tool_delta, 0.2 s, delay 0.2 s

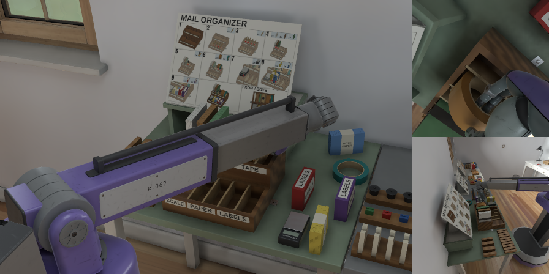R 88 864 1336, -91 5 42, 4 100 -3, 26, tips 15 27 122, 24 67 123, 7 68 123, -9 31 77, -18 32 69. Base. Camera 1822, -4 54 84, 100 7 0

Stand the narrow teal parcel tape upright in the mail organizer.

R501501481499500500501t500499499i500500500m500500500r500500501l500500502 B500500500
